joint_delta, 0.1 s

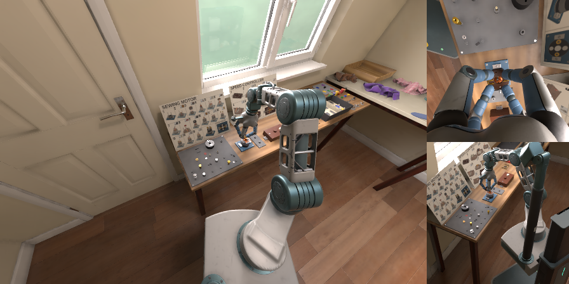R joints 39 -45 31 91 -8 58 40, 608 -30 866, -1 8 -100, 89 -45 -5, 31, tips 0 -24 158, 25 0 158, 0 26 158, -25 0 158. Torso joints 528. Base. Head -1 50. Camera 17 161 1496, 64 -1 -77, -1 -100 0

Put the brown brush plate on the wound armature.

R495502503492567503487485t500510496i486500494m500486494r513500494 B500500500
